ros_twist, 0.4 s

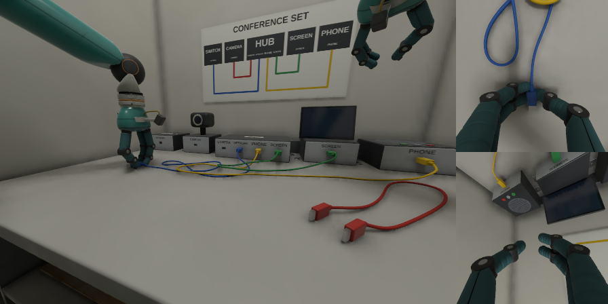R 682 13 1120, 77 -13 -63, 17 99 0, 20, tips 0 -19 145, 12 18 147, -12 18 147. L 341 504 866, -1 1 -100, -87 -50 0, 8, tips 0 14 144, 12 -10 146, -12 -13 146. Base. Head 38 12. Camera 171 57 982, 77 60 -21, 62 -79 0

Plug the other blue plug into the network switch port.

right_twist: {linear: {x: 0.000, y: 0.000, z: 0.000}, angular: {x: 0.00, y: 0.00, z: 0.00}}
right_gripper: {position: 0.020}
right_thumb: {thumb_x: 0.000, thumb_y: 0.000, thumb_z: 0.000}
right_index: {index_x: 0.000, index_y: 0.000, index_z: 0.000}
right_middle: {middle_x: 0.000, middle_y: 0.000, middle_z: 0.000}
left_twist: {linear: {x: 0.000, y: 0.000, z: 0.023}, angular: {x: 0.00, y: 0.00, z: 0.00}}
left_gripper: {position: 0.000}
left_thumb: {thumb_x: 0.000, thumb_y: 0.000, thumb_z: 0.000}
left_index: {index_x: 0.000, index_y: 0.000, index_z: 0.000}
left_middle: {middle_x: 0.000, middle_y: 0.000, middle_z: 0.000}
cmd_vel: {linear: {x: 0.000, y: 0.000}, angular: {z: 0.000}}
head: {pan: 0.00, tilt: 0.00}
